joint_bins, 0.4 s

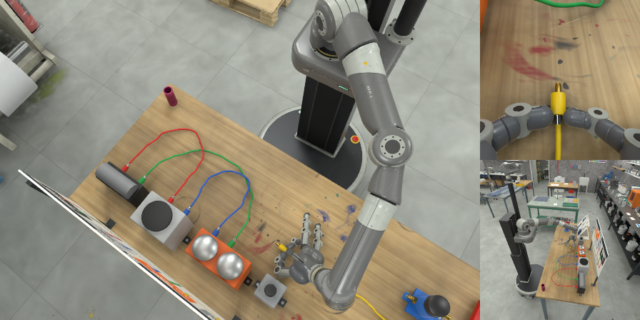R joints -55 103 -74 49 16 106 166, 617 172 9, -19 -65 -74, -98 16 11, 10, tips 0 -19 158, 30 126 156, 0 14 160, -30 127 154. Torso joints 943. Base. Camera 827 229 1297, -29 -26 -92, -54 84 -7

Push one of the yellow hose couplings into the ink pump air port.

115 121 129 152 128 118 117 0 128 128 128 128 128 128 128 128 128 128 128 128 128 128 128 128
